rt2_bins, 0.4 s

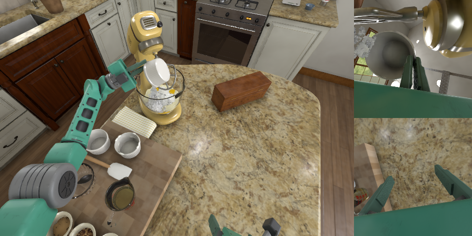R 343 -96 1085, 38 16 -91, 3 -99 -16, 104. L 694 367 1252, 63 -69 36, 8 52 85, 6. Base. Camera 265 32 1641, 52 26 -82, 45 -89 0

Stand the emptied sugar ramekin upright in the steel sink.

0 128 128 128 128 128 128 0 126 131 128 117 125 128 255 128 128 128
